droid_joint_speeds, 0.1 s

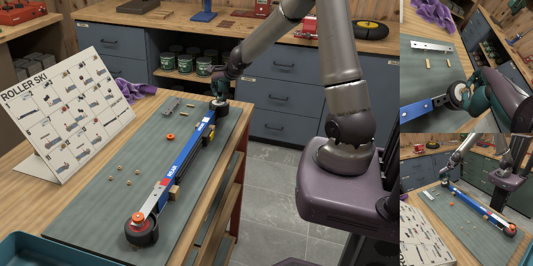R joints 47 31 13 107 -64 12 66, 485 -321 71, 0 0 -100, 71 -71 0, 5, tips 19 32 107, 18 59 107, 6 45 63, -10 43 56, -22 41 51. Torso joints 680. Base. Camera 176 784 676, 27 -79 -55, -94 -33 1

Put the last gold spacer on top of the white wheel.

[-0.09, 0.06, -0.12, -0.02, -0.08, -0.07, 0.10, 1.00, 0.000, 0.000, 0.000, 0.000, 0.000, 0.000, 0.000, 0.000, 0.000, 0.000, 0.000, 0.000, 0.000, 0.000, 0.000, 0.000, 0.000, 0.000, 0.00]
